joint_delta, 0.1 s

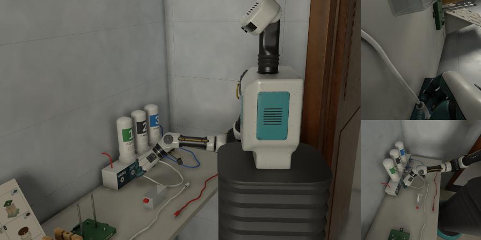R joints 4 27 91 53 -48 -88, 518 -356 850, 59 -27 -76, 42 91 0, 3, tips 18 34 106, 18 59 108, 7 45 62, -10 43 55, -22 42 51. Torso joints 435. Base. Camera 149 1141 1646, 10 -94 -33, -99 -10 -4

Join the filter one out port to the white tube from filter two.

R514500484512483490497t500506498i502492496m500500500r500500500l500500500 B500500500
